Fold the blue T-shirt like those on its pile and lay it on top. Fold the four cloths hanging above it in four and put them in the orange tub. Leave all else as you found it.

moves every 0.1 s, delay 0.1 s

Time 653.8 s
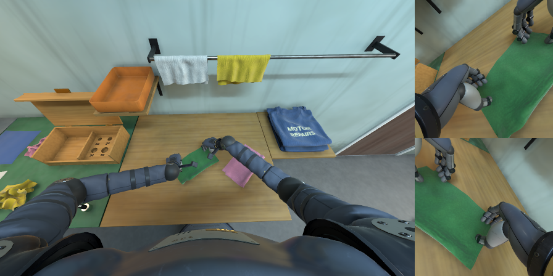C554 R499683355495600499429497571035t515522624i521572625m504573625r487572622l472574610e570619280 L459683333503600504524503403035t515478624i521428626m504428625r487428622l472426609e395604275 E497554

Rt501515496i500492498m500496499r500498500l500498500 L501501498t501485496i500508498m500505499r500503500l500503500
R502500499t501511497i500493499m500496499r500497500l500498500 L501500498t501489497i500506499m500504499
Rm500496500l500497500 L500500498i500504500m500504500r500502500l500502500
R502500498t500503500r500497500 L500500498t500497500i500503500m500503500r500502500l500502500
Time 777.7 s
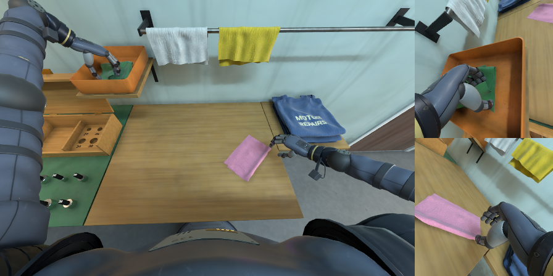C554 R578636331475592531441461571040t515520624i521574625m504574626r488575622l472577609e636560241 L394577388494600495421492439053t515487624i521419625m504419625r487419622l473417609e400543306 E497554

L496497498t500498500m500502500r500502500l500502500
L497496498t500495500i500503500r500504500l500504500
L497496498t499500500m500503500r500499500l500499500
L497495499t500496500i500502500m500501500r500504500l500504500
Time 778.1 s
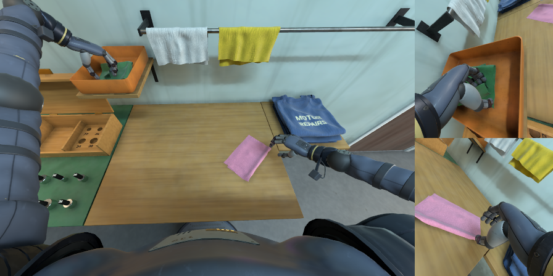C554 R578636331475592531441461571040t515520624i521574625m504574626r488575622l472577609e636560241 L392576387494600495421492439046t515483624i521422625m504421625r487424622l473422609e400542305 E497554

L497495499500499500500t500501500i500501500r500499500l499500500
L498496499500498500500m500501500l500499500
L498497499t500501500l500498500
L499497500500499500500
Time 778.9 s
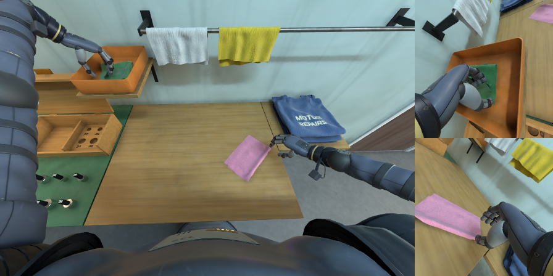C554 R578636331475592531441461571040t515520624i521574625m504574626r488575622l472577609e636560241 L391574386494600495423492437044t515483624i521424625m504423625r487423622l472421609e399540305 E497554

L503491500t500504500i500496500m500496500r500496500l500496500
L505486498502501501500t500505500i500495500m500495500r500495500l500495500
L506484497504503502500m500497500
L504487495506506503500t500504500i500496500m500496500r500496500l500496500
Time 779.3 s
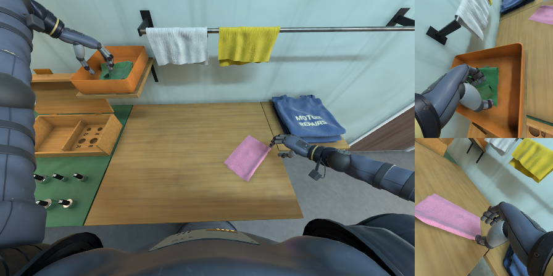C554 R578636331475592531441461571040t515520624i521574625m504574626r488575622l472577609e635560241 L393569386493600497422492438052t515487624i521420625m504419625r487419622l472417609e398540304 E497554

L502492494508509504500t500504500i500497500r500497500l500497500e479509486
L501495493509509505500t500504500i500497500m500496500r500497500e478512486
L502497492508509505500t500503500i500497500m500497500r500497500l500497500e482513487
L502497493509510505500t500502500l501499500e484511487
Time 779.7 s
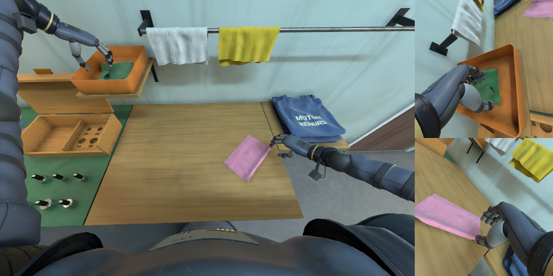C554 R578636331475592531441461571040t515520624i521574625m504574626r488575622l472577609e636560241 L394566384486599510415494447060t515491624i521416625m504415625r487415622l472413609e390545299 E497554

L502498493509510505500t500503500i500497500m500498500r500497500l501498500
L501499493508509505500t500502500l500499500
L501499494509509504500t500502500i500498500m500498500r500498500l500498499
L501500493509510504500
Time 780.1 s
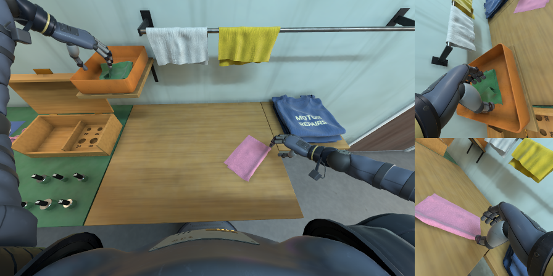C554 R578636331475592531441461571040t515520624i521574625m504574626r488575622l472577609e636560241 L394565382481595525409493459065t515494624i521413625m504413625r487412622l473410609e383549293 E497554

L500500493508509505500t500502500i500498500m500498500r500498500l500498499
L500500494507508505500i500499500r500499500
L500500495507507504500i500499500r500499500
L501500496505506502500
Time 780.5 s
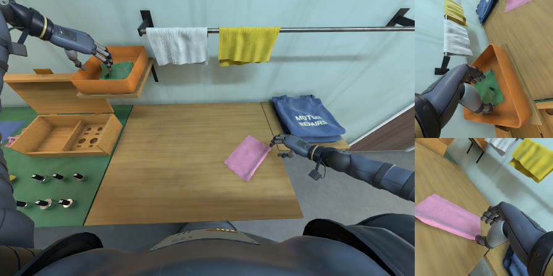C554 R578636331475592531441461571040t515520624i521574625m504574626r488575622l472577609e636560241 L394565380479589540405490471069t515495624i521411625m504411625r487411622l473412610e378553287 E497554

L500500497503504501500
L500500499502502501500
hold
L500500500
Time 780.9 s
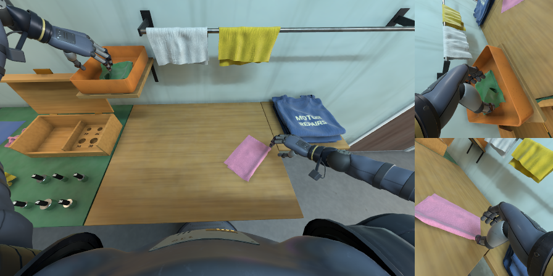C554 R578636331475592531441461571040t515520624i521574625m504574626r488575622l472577609e636560241 L394565379479587544404490475069t515495624i521411625m504411625r487410622l473412609e377554286 E497554

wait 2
Lt500502500i499497500m500505499r500501500
Lt500507500i497492500m500522491r500516496l500502501
Lt500513499i495487499m501541469r501540480l503530497
Lt500514498i495487498m502538455r503546456l506549477
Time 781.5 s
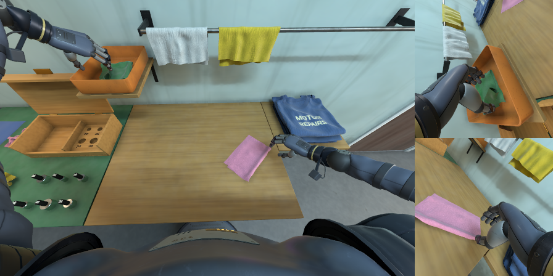C554 R578636331475592531441461571040t515520624i521574625m504574626r488575622l472577609e636560241 L394565379479587544404490475069t515500625i519405626m504426620r487421619l473414610e377554286 E497554

Lm502521461r503530452l505541456
Lm501505479r502510470l502518456
Ll500500474
Lm500500498r500500498l501500493
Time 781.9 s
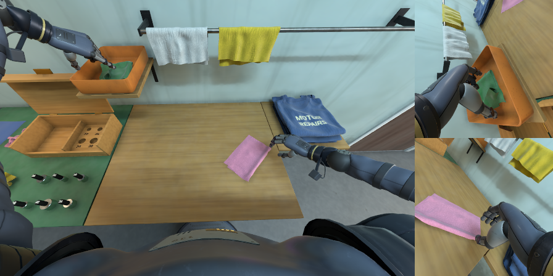C554 R578636331475592531441461571040t515520624i521574625m504574626r488575622l472577609e636560241 L394565379479587544404490475071t515511623i515394624m506456575r490460571l479462566e377554286 E497554

Lt500501500r500500495l500499496
Lr500500496
hold
hold
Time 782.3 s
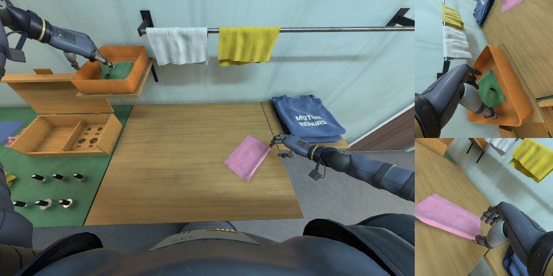C554 R578636331475592531441461571040t515520624i521574625m504574626r488575622l472577609e636560241 L394565379479587544404490475072t515512623i515394624m506456574r490460566l478461560e377554286 E497554

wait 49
Lt500497501i500503501
Lt500499501i500501501
L499500500
hold
Lt500498501i500502501
L500501500t500495501i500503501
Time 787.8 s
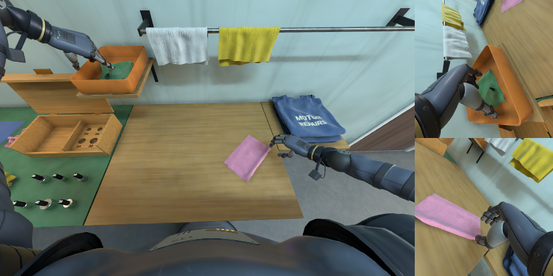C554 R578636331475592531441461571040t515520624i521574625m504574626r488575622l472577609e636560241 L394565379479587544404490475069t515511623i515397625m506456574r490460566l478461560e377554286 E497554

Lt500497501i500502501
L499501499t500497501i500503501
L498501499t500493502i500508502m500500498r500500498l501500499
L498502500t500496500i500502500m500500499r500500499l501500500
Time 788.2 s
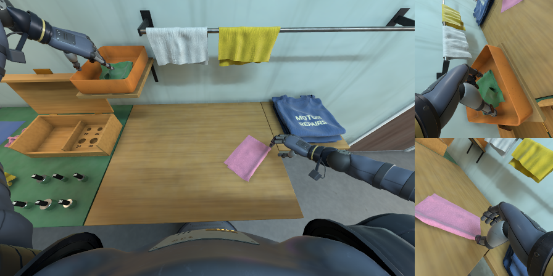C554 R578636331475592531441461571040t515520624i521574625m504574626r488575622l472577609e636560241 L394565379479587544404490475063t515507625i515401626m506456574r490460566l478461559e377554285 E497554

L498502500i500500499m500500501
L499502500m500500501r500500501
L499502500t500498499i500499498
L499502500t500496500i500503498
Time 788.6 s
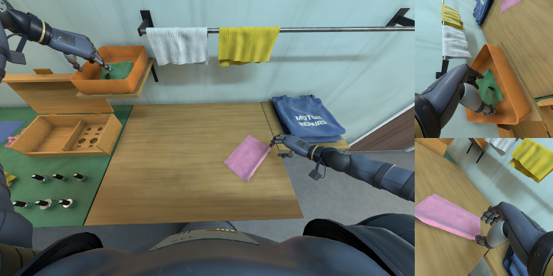C554 R578636331475592531441461571040t515520624i521574625m504574626r488575622l472577609e636560241 L393566379479587544404490475057t515503624i515406627m506456574r490460566l479461559e376555285 E497554

L498502500t500495500
L498502500t500495500
L498502500t500495500i500505500
L498502500t500496500i500506500
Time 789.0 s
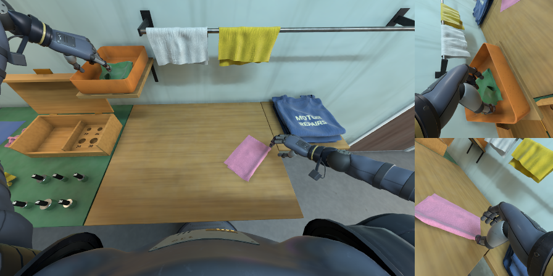C554 R578636331475592531441461571040t515520624i521574625m504574626r488575622l472577609e636560241 L392567379479587544404490475049t515497624i515410625m506456574r490460566l479461559e376555285 E497554

L498503500t500495500i500506500
L498503500i500505500
L498502501t500494500i500506500
L499502501t500496500i500505500
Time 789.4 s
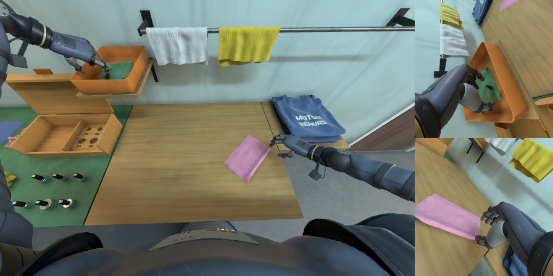C554 R578636331475592531441461571040t515520624i521574625m504574626r488575622l472577609e636560241 L391568379479587544404490475040t515492624i515417625m506456574r490460566l479461559e376556285 E497554

L499502500t500494500i500505500
L498503500t500496500i500505500
L497503501t500495500i500505500
L497503501i500505500
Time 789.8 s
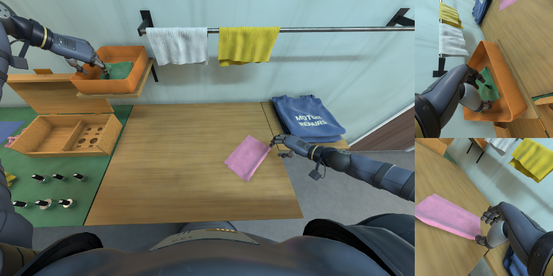C554 R578636331475592531441461571040t515520624i521574625m504574626r488575622l472577609e636560241 L391569380479587544404490475030t515486624i515425625m506456574r490460566l479461559e376556285 E497554

L498503502t500494500i500505500
L498504502t500496500i499505500
L498504502t500494500i499505500
L498505503i500504500
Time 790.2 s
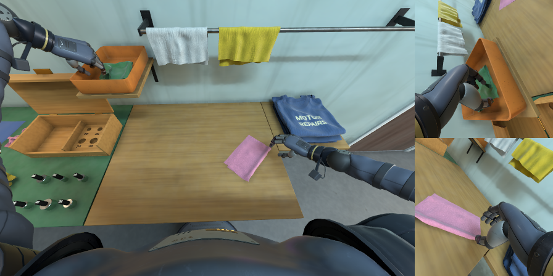C554 R578636331475592531441461571040t515520624i521574625m504574626r488575622l472577609e636560241 L390571380479587544404490475023t515481624i515429625m506456574r490460566l479461559e376556285 E497554

L499507503t500495500i500503500
L500508503t500495500i500502500
L500507504t500499500
L500506504t501494499i501507499m500500499r500500499l500500499
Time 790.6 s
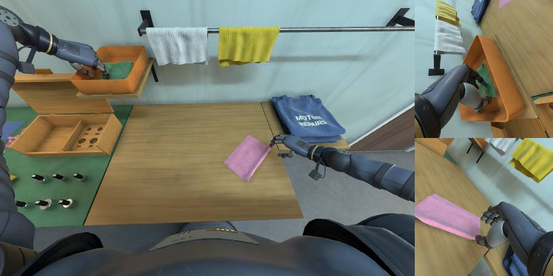C554 R578636331475592531441461571040t515520624i521574625m504574626r488575622l472577609e636560241 L389574382479587544404490475015t515475625i515433625m506456574r490460566l479461559e377557285 E497554

L500504503t500498500i500502500m500500501r499500500l500501500
L500502501i500499500m500500501
Lm500500501l500500501
hold
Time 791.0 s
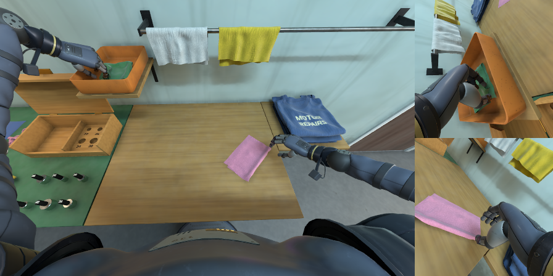C554 R578636331475592531441461571040t515520624i521574625m504574626r488575622l472577609e636560241 L389575383479587544404490475012t515473624i515434625m506456575r490460566l479461559e378558286 E497554

hold
L500501500r501500500
L500502501
L500503501
L500503502
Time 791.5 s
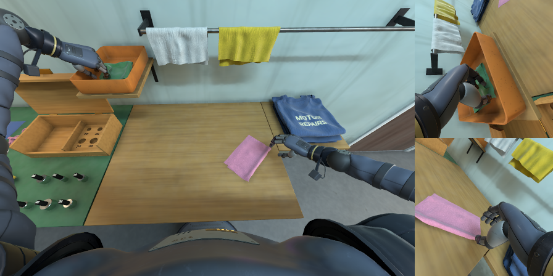C554 R578636331475592531441461571040t515520624i521574625m504574626r488575622l472577609e636560241 L389576383479587544404490475013t515473625i515433625m506456575r490460566l479461560e378558286 E497554

L500503502
L500502503
L499502503
L499501503
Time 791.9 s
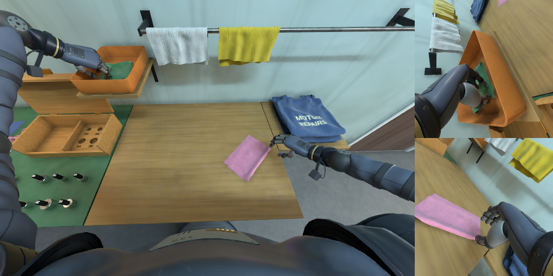C554 R578636331475592531441461571040t515520624i521574625m504574626r488575622l472577609e636560241 L389577384479587544404490475013t515473625i515433625m506456575r490460566l479461560e378559287 E497554

L499501502
L499500501
hold
hold
hold
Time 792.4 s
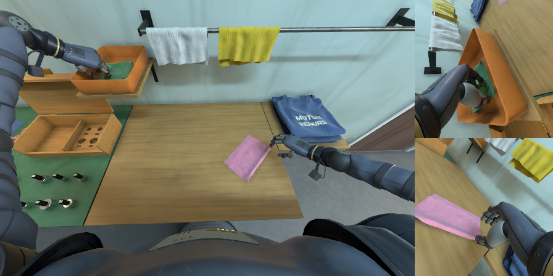C554 R578636331475592531441461571040t515520624i521574625m504574626r488575622l472577609e636560241 L389577385479587544404490475013t515473625i515433625m506456575r490460566l479461560e379558288 E497554

L499500500t500497500i500502500
L498500500t500493499i500506499m500500498r500499498l500500498
L498500499t500499500i500501500m500500499r499500500l500500499
L498499499t500495499i500504499m500500499r500500499
L498499499t500498500i500501500m500500501r500500501l500500501
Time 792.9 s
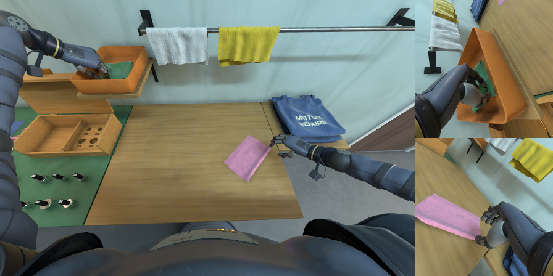C554 R578636331475592531441461571040t515520624i521574625m504574626r488575622l472577609e636560241 L388577385479587544404490475008t515469624i515436625m506456573r490460565l479461559e379558288 E497554

L498499499t500498500
L497500499t500495499i500505499m500500499r500500499l500500499
Lt500497500i500503500m500500501r499500500l501500500
L498500500i500502501
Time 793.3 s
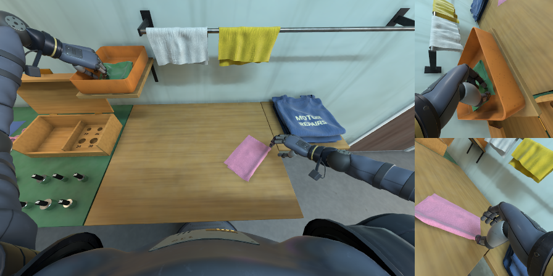C554 R578636331475592531441461571040t515520624i521574625m504574626r488575622l472577609e636560241 L387577384479587544404490475001t515464624i516441624m506457573r490460565l479461559e379558287 E497554

L498500500t500498501i500501501m500500501r500500501l500500501
Lt500497501i501503501
Lt500496500i501505500
Lt500495500i501506500
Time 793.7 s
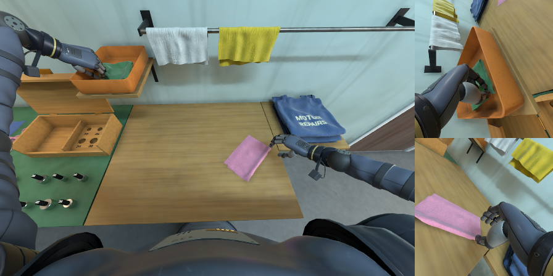C554 R578636331475592531441461571040t515520624i521574625m504574626r488575622l472577609e636560241 L387577384479587544404490475000t515462625i516443626m506457575r490460566l478461560e379558287 E497554

Lt499495500i500506500
Lt499495500i500506499
Lt500495500i501507498
Lt500494499
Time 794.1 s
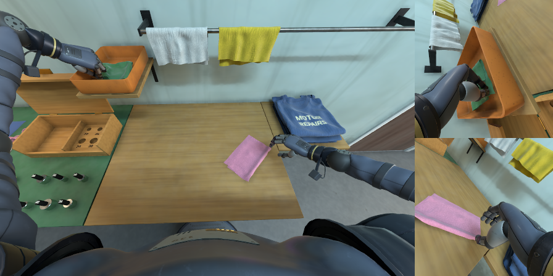C554 R578636331475592531441461571040t515520624i521574625m504574626r488575622l472577609e636560241 L387577384479587544404490475000t514459626i517448626m506457575r490460566l478461560e379558287 E497554

Lt501493497i501506498m500500499r500500499l501500499
Lt502488495i502510496m500500497r500500497l501500498
Lt502484495i502514495l501500497
Lm500500497r500500497
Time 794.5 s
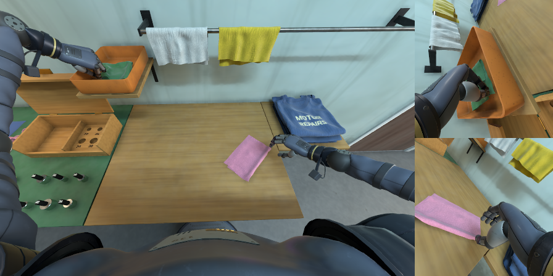C554 R578636331475592531441461571040t515520624i521574625m504574626r488575622l472577609e636560241 L387577384479587544404490475000t514460625i517451625m506456573r490460564l479461558e379558287 E497554

Lt502483495m500500497r500500497l501500497
Lm500500497r500500497
L499499499m500500497r500500497l500500498
L499499499499500502500m500500497r500500497l500500498
